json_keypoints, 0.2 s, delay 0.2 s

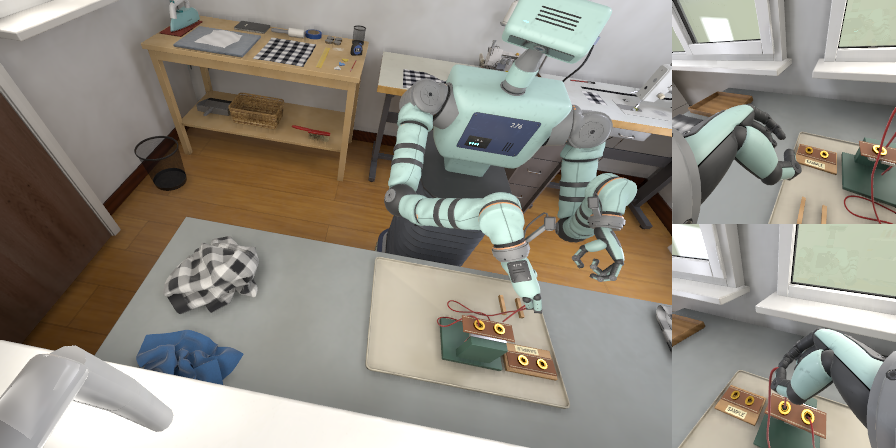R 607 29 1014, 3 64 -77, 100 -5 -1, 0, tips 14 33 91, 16 44 92, 6 38 53. L 490 182 995, 42 -49 -76, -75 -66 0, 9, tips 15 -24 90, 15 -55 91, 5 -36 62. Base. Camera 959 -380 1558, -65 -4 -76, -16 98 9
{"right": {"points": [603.6, -47.8, 1106.4, 596.9, 29.7, 1014.4, 616.9, 28.7, 1014.3], "thumb": [14.5, 32.8, 91.0], "index": [15.9, 43.6, 91.6], "middle": [5.7, 38.2, 52.6]}, "left": {"points": [439.1, 240.2, 1087.0, 478.9, 172.4, 995.2, 500.9, 191.6, 995.2], "thumb": [14.5, -24.1, 90.4], "index": [14.8, -55.3, 91.4], "middle": [5.5, -36.4, 62.0]}, "base": [0.0, 0.0, 0.000]}

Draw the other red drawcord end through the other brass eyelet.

{"right": {"points": [613.0, -46.0, 1102.8, 606.2, 31.9, 1011.3, 626.1, 31.0, 1011.2], "thumb": [16.6, 42.6, 85.6], "index": [18.1, 35.1, 86.3], "middle": [5.7, 37.5, 53.3]}, "left": {"points": [435.5, 243.9, 1088.0, 476.3, 176.6, 996.2, 498.1, 196.2, 996.2], "thumb": [14.5, -24.4, 90.6], "index": [14.8, -55.6, 91.3], "middle": [5.5, -36.5, 61.9]}}
